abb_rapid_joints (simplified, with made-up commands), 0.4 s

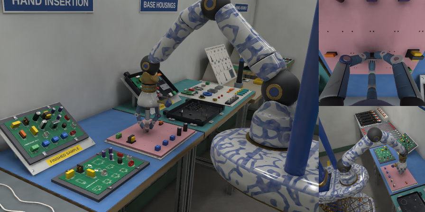R joints 0 41 8 100 -9 39 -56, 539 51 27, 0 0 -100, 35 94 0, 16, tips 0 -14 146, 13 7 146, -15 9 146. Torso joints 510. Base. Camera -248 958 510, 60 -74 -31, -77 -64 5
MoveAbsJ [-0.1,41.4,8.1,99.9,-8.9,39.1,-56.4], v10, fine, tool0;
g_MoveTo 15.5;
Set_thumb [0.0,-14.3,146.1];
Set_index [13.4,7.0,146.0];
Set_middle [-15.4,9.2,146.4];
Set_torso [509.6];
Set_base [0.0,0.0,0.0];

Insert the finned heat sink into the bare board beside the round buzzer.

MoveAbsJ [0.0,40.4,8.3,100.0,-8.7,39.9,-56.4], v20, fine, tool0;
g_MoveTo 0.5;
Set_thumb [0.0,-12.0,145.1];
Set_index [11.2,7.9,145.0];
Set_middle [-11.4,6.8,144.8];
Set_base [0.0,0.1,0.0];
